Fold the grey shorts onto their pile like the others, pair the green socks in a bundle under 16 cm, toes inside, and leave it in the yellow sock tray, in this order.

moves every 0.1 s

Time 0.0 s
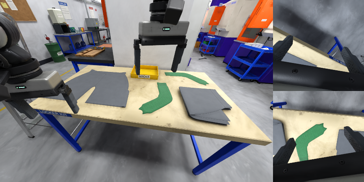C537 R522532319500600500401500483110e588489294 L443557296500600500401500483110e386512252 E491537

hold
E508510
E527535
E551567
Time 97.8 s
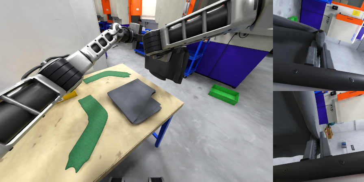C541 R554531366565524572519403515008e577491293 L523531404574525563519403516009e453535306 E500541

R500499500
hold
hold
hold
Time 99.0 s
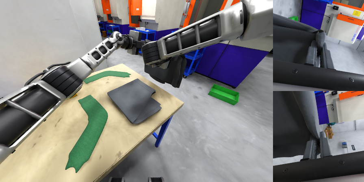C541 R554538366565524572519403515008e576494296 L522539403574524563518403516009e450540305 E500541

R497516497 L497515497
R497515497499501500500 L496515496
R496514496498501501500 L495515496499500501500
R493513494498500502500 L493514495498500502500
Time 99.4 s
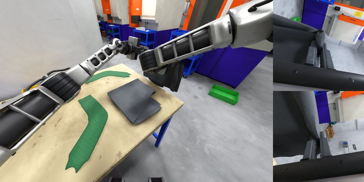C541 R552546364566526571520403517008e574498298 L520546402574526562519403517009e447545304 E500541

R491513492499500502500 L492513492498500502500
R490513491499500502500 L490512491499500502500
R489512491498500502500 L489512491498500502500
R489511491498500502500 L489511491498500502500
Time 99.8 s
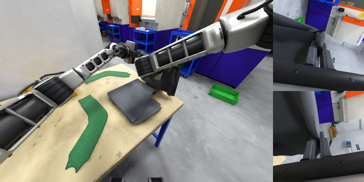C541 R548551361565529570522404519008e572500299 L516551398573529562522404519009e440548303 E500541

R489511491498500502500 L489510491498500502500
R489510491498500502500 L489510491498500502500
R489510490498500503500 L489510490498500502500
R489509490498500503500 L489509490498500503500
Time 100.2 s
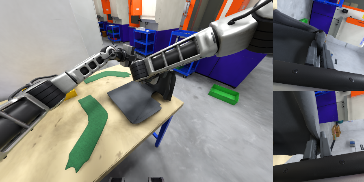C541 R544555357563534570526406522008e569502300 L512556394572533561525406522009e433550301 E500541

R489509490498500502500 L488509490498501503500
R488508490498500502500 L488509490498501502500
R488508490498500502500 L488508490498500502500
R488508490498501502500 L488507490498500502500
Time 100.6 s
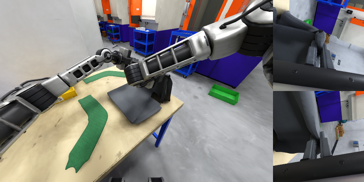C541 R538560352562538568529408525008e566504301 L506560390570538560529408525008e427551299 E500541

R488508489498501503500 L488507490498500502500
R488507490498500503500e489496499 L488508490498500502500
R488507490498500502500e485491497 L488507490498500502500
R487506489498500502500e487495498 L488506490499500503500
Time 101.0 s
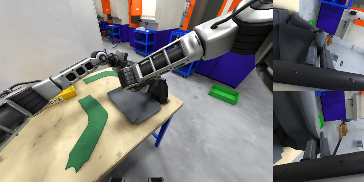C541 R533563347561542567532410528008e561503301 L501563385569542559532409528008e421552296 E500541

R488506489498500502500e491501500 L488506490498500503500
R489506490498500502500e492500500 L489506490
R490505492499500502500e491497499 L490505491499500501500
R493503494499500502500e492496498 L492503494499500501500
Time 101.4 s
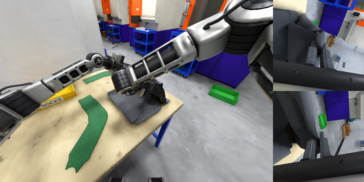C541 R528565344559545566535411530008e557503301 L496565381568545558534411529008e415553293 E500541

R495502496e493495497 L495502496
R497501498 L497501498499500501500
hold
hold
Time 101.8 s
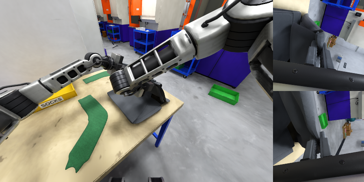C541 R527566343559547566536412530008e555502300 L495566380567547557535412531008e414552293 E500541

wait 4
R499501498 L499501499
R497503496499500501500 L497503497500500501500
R494506494 L493505495499500502500
R492507493499500502500 L491507493
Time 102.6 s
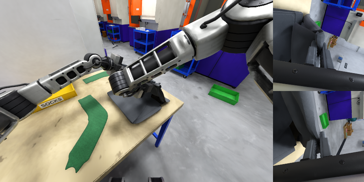C541 R526567341559548566536412531008e554502301 L494567379567548557537412531008e413552292 E500541

R490508492498500502500 L490509492498500502500
R489510491498501503500 L489509492498500503500
R489511490498501503500 L488509491498500503500
R488511490498500503500 L488511491498500502500
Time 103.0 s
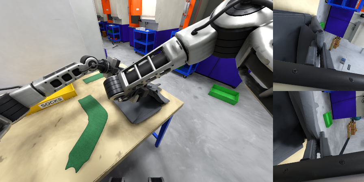C541 R521571338557552564540415533008e551505301 L489571375565552555540415534008e409553289 E500541

R488510490498500502500 L488511491498500502500
R489511490498500502500 L489511491498501503500
R489511490498500503500 L489510491498500503500
R489511490497500503500 L489510491498500503500
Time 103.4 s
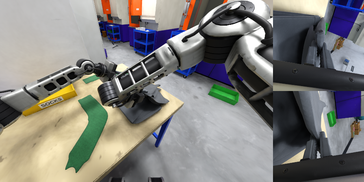C541 R516576333555555562543417536008e548508302 L484576371563556554543417536008e405553286 E500541

R489511490497500503500 L488511490498500503500
R488511491498500503500 L488512490497500503500
R489511491498500503500 L488512491497500503500
R489511490497500503500 L489511491497500503500
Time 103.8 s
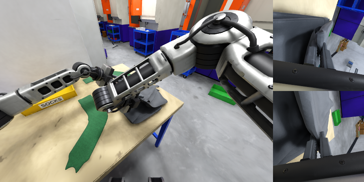C541 R511581330553560560546420539008e545512302 L479581367561561551546420539008e401554283 E500541

R489511490497500504500 L489511491498500503500
R489511490497500504500 L489511491498500503500
R489511491497500503500 L488512491497500503500
R488512490497500503500 L488511491497500504500
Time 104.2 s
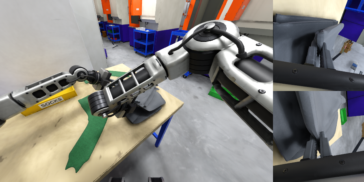C541 R507586326550565558550425542008e542515302 L475586363558565549550424542008e398554279 E500541

R488512490497500504500 L489511491497500504500
R489511491496500505500 L489511491496500505500
R490511491496500505500 L490511491496500505500
R491509492497500504500 L491509493497500504500
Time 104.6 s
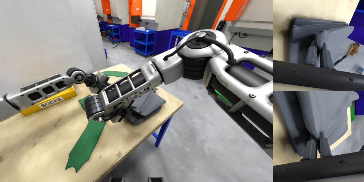C541 R502591322545571554555430546008e540519302 L470591359553571546555430546008e396553277 E500541

R493507494498500503500 L493507494497500503500
R495505496498500502500 L495505496498500502500
L497503498
hold
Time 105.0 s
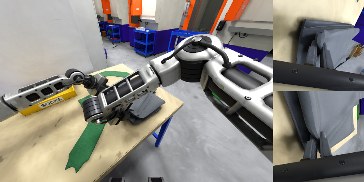C541 R500593320543574552557433548008e539520303 L468593358551574544557433547008e395553277 E500541

R500500499
hold
hold
R498500498 L498500499
R496501497 L496500497
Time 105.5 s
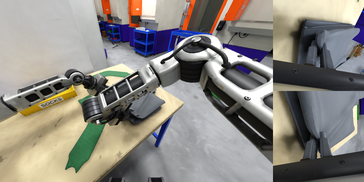C541 R499593319543574552557433548008e539521302 L467593357551574544557433547008e395553276 E500541

R495501496 L495500496
R496501495 L495500496499499500500
R496501495 L495500496
R496501496499499500500 L496500496
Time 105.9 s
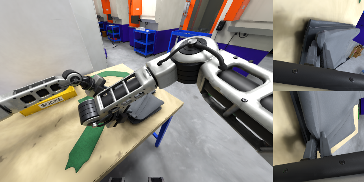C541 R497594318543574552557433548008e537521302 L465593355551574543556433548008e394553274 E500541

L497500498
R499500499
R499500499500500501500
hold
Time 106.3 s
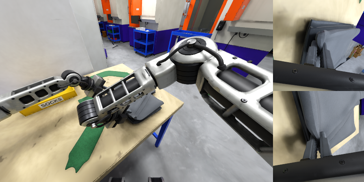C541 R497594317542574552557433548008e537521302 L465594355551574543556433548008e393552274 E500541

hold
R501499501500500500516 L500499501500500501515
R502497502500501500524 L501498501500501501523
R501494501 L501496500
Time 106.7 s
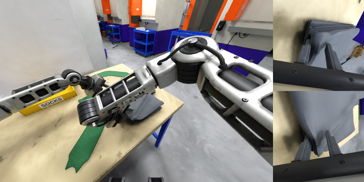C541 R497593317543574552557433548032e537521302 L465593355551575543557434548031e393552274 E500541

R499493499499500500503 L499494499499500500504
R495491496 L496491496499500501500
R492490494499500501503 L494490494
R491490493 L493490493499500501500
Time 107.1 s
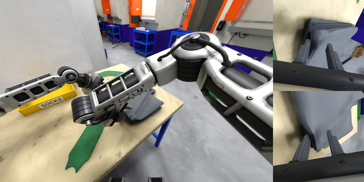C541 R495589316542575551557434549038e537519301 L463589354550576542558435549035e392551273 E500541

R492490493499500501500 L492490493499500501505
R494490495499500502500 L492490494499500502500
R496490497499500502503 L492490494499500502500
R499491499498500502500 L492490495498499503500
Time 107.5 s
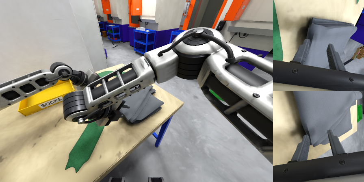C541 R493585314540577550559437550041e536517301 L459585351548578541559437550040e390548271 E500541

R500491499498500502500 L492490495498499504500
R501490499498500503500 L493491495498500504500
R501490499498500503500 L492491495498500504503
R502491498498500502500 L492490495498500504500
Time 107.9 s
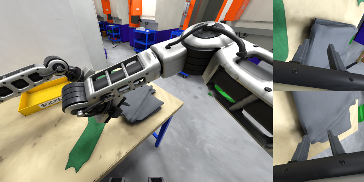C541 R493580313537580547562441552041e539515302 L456581349542582539563442552043e389545271 E500541

R503491498498500502503 L492490495498499504500
R503490498498500502500e508490500 L492491495497499504500
R503490498498500503500e508488499 L492491495497500504500
R503491497498500503500e510490500 L492491496498500504500
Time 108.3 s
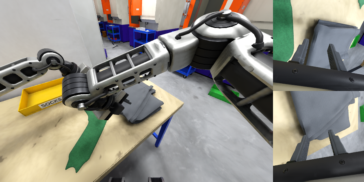C541 R494576312534583545564445554044e543511302 L453576346537585536566448555043e388542271 E500541

R504491497497500502500e509493500 L492491496498499504500
R505490497497500502500e509490499 L492490496498499504503
R505490496498500503503e510490499 L491490496498500504500
R506491496498500503500e511491499 L491490496498500504500
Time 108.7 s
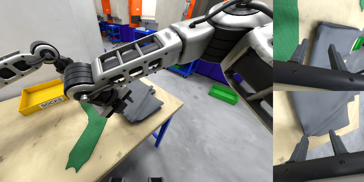C541 R496573311531585542565449556047e547507301 L450573345532588534568453556046e388540271 E500541

R507491496498500502500e511494500 L491491496498499504500
R507490496498501502500 L491491496498499504500
R508490495498501502500 L491490496498499504500
R509490495498500502500 L491490497497499504503
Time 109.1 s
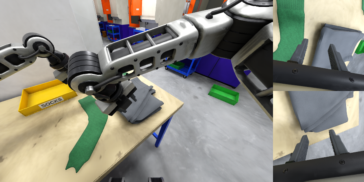C541 R500568309528588539568453557047e553505302 L445568343526591532570460559046e388538271 E500541

R509491495498500503503 L492490497497500504500
R508492496498500502500 L493492497498500504500
R507493496498500502500 L493493498499500503500
R506494496 L494494498499500502500
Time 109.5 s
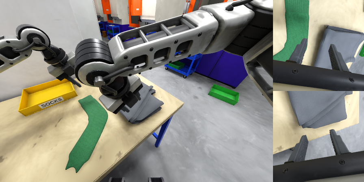C541 R503565307525590537569457558050e559504301 L442565342521593529572465560049e388536272 E500541

R504496497499500501500 L496496499499499502500
R502498499 L498498500
hold
hold
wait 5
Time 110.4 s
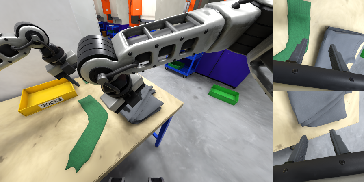C541 R504564306524590536569458559050e560503301 L441564342520594529572466561049e388535272 E500541

R501501505500500501497
R503501511500500501494
R505502517499500502500
R506503522499499504494
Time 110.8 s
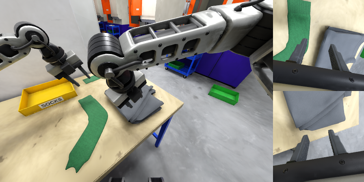C541 R505565312522591535570460559038e563504302 L441564342520594529572466561049e388535272 E500541

R508504526499499505500
R509504529500499505495
R508506531500499505500
R508507531499499504494
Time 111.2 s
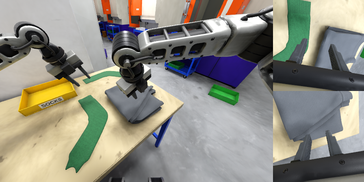C541 R509567324515593535572466560027e572508302 L441564342520594529572466561049e388535272 E500541

R508507530499499504500
R507508530499499505495
R507508530500499505500
R507509529500499505494
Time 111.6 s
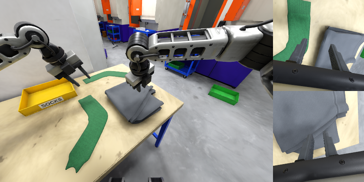C541 R512571337508594534573472562016e577513303 L441564342520594529572466561049e388535272 E500541

R507509529500499505500
R507510529499500505497
R507510529499500505500
R507510530500499505497
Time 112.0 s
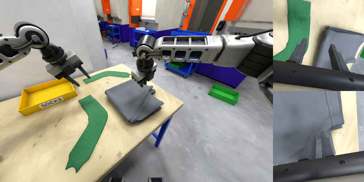C541 R515575350500595532575478563010e580518303 L441564342520594529572466561049e388535272 E500541

R507511532500499505500
R507513533500500505500
R507514532499500505500
R506515530499499505496
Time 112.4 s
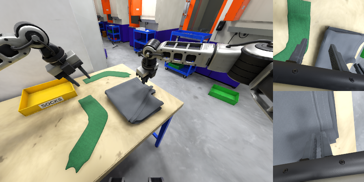C541 R518580362494595531576484564010e580524304 L441564342520594529572466561049e388535272 E500541

R504517526500499504500
R503519520500500504500
R502520513500500503500
R501519507500500502500
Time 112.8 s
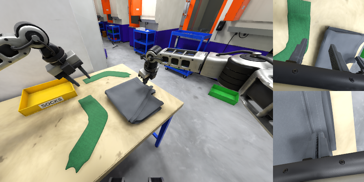C541 R519589372488595529576489564002e577530305 L441564342520594529572466561049e388535272 E500541

R500517503
R500513501
R500507500
R500502500
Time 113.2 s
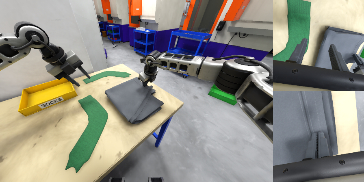C541 R519594372488595530576490564002e576533305 L441564342520594529572466561049e388535272 E500541

hold
hold
R501500498
R502501497
R504501495
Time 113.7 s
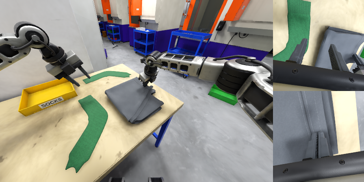C541 R520594372488595530576490564002e577533305 L441564342520594529572466561049e388535272 E500541

R505501492
R508501491
R508501490501500501500
R508501490
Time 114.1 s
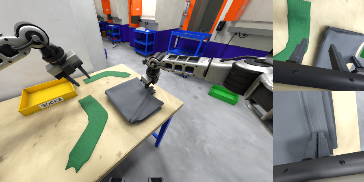C541 R523594368487594530576489564002e583533304 L441564342520594529572466561049e388535272 E500541

R508502490
R509502490
R509501490e512495496
R509501490 Le499497499
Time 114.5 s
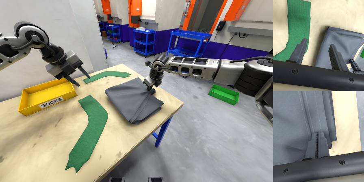C541 R526595364487594531576489564003e589532302 L441564342520594529572466561049e388535272 E500541

R508500489
R509500489
R509501489
R509501490
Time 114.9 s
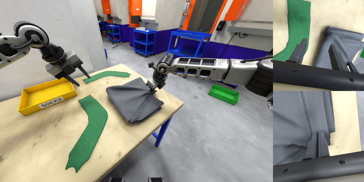C541 R530595359487594531576489564003e594531299 L441564342520594529572466561049e388534272 E500541

R509500490
R508498491
R507497493
R506494493
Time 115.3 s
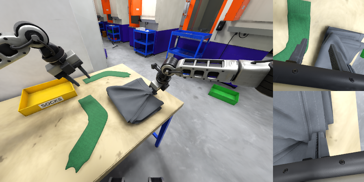C541 R533594355487594531576489564002e598530297 L441564342520594529572466561049e388534272 E500541

R506491494
R506488494
R505487494
R505487495
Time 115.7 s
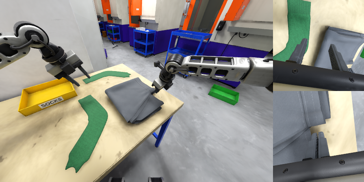C541 R536590352487594531576489564002e602528295 L441564342520594529572466561049e388534272 E500541

R506488495499500499505
R507490495499498499500
R508490495499497498500
R508490496499496498500
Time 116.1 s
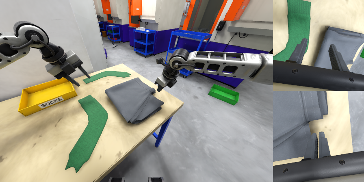C541 R539585350488595529574489566005e605526293 L441564342520594529572466561049e388534272 E500541

R508490496498496498504
R508491495498496497500
R508491496499496497500
R508491496499496498500
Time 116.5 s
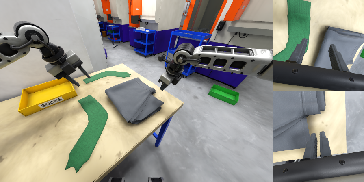C541 R543580348490596527570487571008e606524291 L441564342520594529572466561049e388534272 E500541

R508491496498497498504
R509490496498497497500
R509490497499496498500
R509491497499496498500
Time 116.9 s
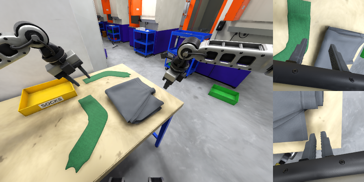C541 R546576347492597524565487575012e608522290 L441564342520594529572466561049e388534272 E500541

R509491497499496498504
R509491497499496497500
R510491497499496497500
R510491497498497498500
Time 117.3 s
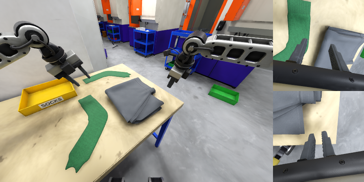C541 R550572345494597522560486579016e610520288 L441564342520594529572466561049e388534272 E500541

R510491498498497498504
R510491498499496497500
R510491498499496497500
R510491498498496498500
